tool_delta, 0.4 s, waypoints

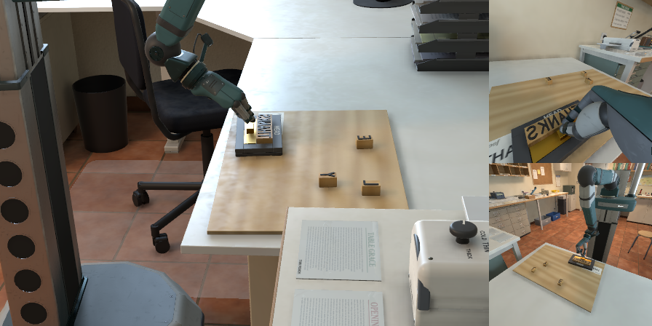R -19 670 1631, 48 81 34, 58 0 -82, 0, tips 15 38 125, 17 50 125, 6 43 74. Base. Camera 732, -2 43 90, 100 4 0

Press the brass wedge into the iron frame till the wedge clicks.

R492500510500500500501t500504499i500502500m500500500 B500500500
